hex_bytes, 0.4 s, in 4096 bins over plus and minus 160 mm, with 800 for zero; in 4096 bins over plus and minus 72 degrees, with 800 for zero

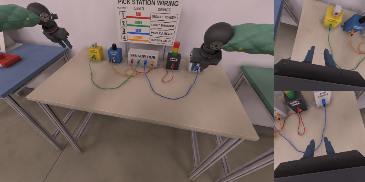R 300 348 533, 10 90 43, 97 0 -23, 32. L -423 326 743, 9 90 43, 98 0 -21, 32. Camera 1384, 0 69 73, 100 0 0

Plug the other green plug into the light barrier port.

8017FD801800800800B687AD7BD76B800800800B50
